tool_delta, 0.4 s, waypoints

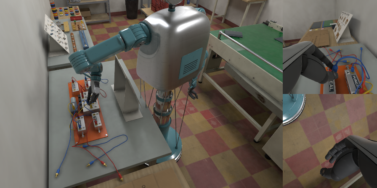R 522 1191 1289, 60 70 -39, -37 67 64, 25, tips 15 27 124, 21 67 125, 4 67 126. L -307 816 831, -43 81 -39, -58 8 81, 3, tips 14 -33 125, 16 -57 126, 7 -45 64. Base. Camera 1795, 1 67 75, 100 -2 0

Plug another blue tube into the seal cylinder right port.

R500500500500500500501t500500500i500500500m500500499 L453505532519516476497t501490498i502511496m500499500 B500500500
